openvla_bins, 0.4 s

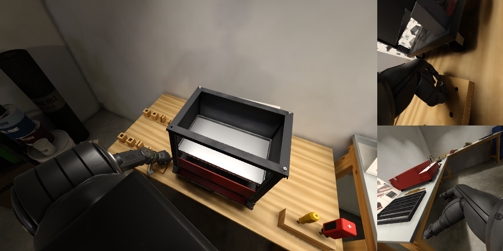R 595 549 342, 56 -25 79, 79 46 -41, 81, tips 13 -10 103, 18 85 105, 3 89 105, -11 90 102, -24 87 86. L -134 218 922, -4 52 85, -92 32 -24, 9, tips 15 -24 90, 15 -54 91, 5 -37 62, -8 -33 55, -18 -33 50. Base. Head 41 49. Camera 857, 0 -66 -75

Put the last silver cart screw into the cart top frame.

128 128 128 128 128 128 255 128 128 128 128 128 128 128 128 128 128 128 128 128 128 128 127 129 129 128 128 128 7 128 124 128 129 132 128 128 128 128 128 128 128 128 128 128 128 128 128 128 128
